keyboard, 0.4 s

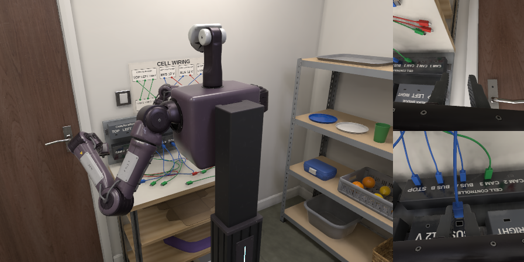R -241 579 1524, -25 85 47, -88 0 -48, 15. L -477 584 1193, -21 64 74, -96 0 -28, 31. Base. Camera 792, -1 36 93, 100 2 0

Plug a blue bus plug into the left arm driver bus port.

R> a2 w6 x15
